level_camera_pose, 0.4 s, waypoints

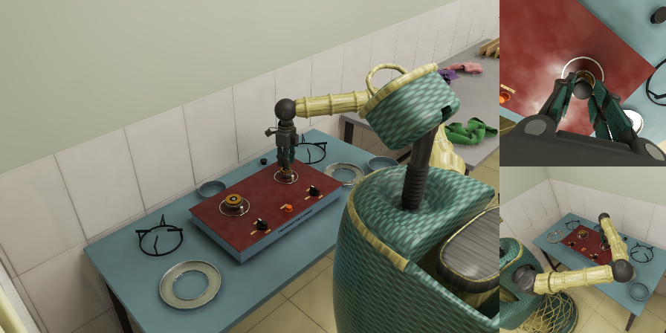R 98 921 1407, 0 100 0, 53 0 85, 32. Base. Camera 1080, -3 56 83, 100 6 0
R525730602500600500553500585032 B500500500

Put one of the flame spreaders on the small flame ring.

R524732602500600500553500585026
